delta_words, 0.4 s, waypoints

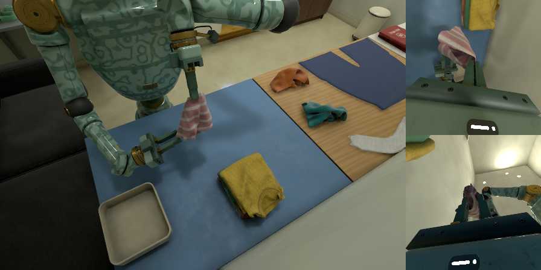R -80 570 375, 88 -31 35, -37 1 93, 22. L -17 387 395, 18 85 -50, 29 -53 -80, 2. Base. Camera 746, 2 83 56, 100 -2 0

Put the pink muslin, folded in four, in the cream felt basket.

R right 12 up 1 away 4 tipaway 0 close 1 L down 1 tipaway 0 close 2 B499500500
